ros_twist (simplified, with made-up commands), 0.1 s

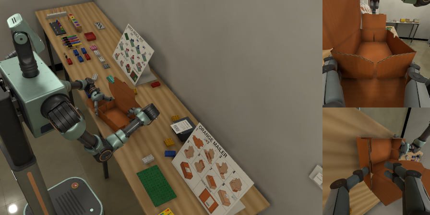R 507 -96 908, -1 66 -75, -11 74 66, 36, tips 0 -27 145, 12 26 147, -12 26 147. L 483 163 794, 3 -97 -24, -100 -3 -2, 126, tips 0 78 145, 12 -89 140, -12 -86 141. Base. Camera -194 -1079 2158, 49 53 -69, 77 -63 6

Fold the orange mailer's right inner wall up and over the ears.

right_twist: {linear: {x: 0.016, y: -0.154, z: -0.030}, angular: {x: 0.37, y: 0.02, z: 0.00}}
right_gripper: {position: 0.047}
right_thumb: {thumb_x: 0.000, thumb_y: 0.011, thumb_z: 0.002}
right_index: {index_x: 0.000, index_y: 0.000, index_z: 0.000}
right_middle: {middle_x: 0.000, middle_y: 0.000, middle_z: 0.000}
left_twist: {linear: {x: 0.000, y: 0.000, z: 0.000}, angular: {x: 0.00, y: 0.00, z: 0.00}}
left_gripper: {position: 0.126}
left_thumb: {thumb_x: 0.000, thumb_y: 0.000, thumb_z: 0.000}
left_index: {index_x: 0.000, index_y: 0.000, index_z: 0.000}
left_middle: {middle_x: 0.000, middle_y: 0.000, middle_z: 0.000}
cmd_vel: {linear: {x: 0.000, y: 0.000}, angular: {z: 0.00}}
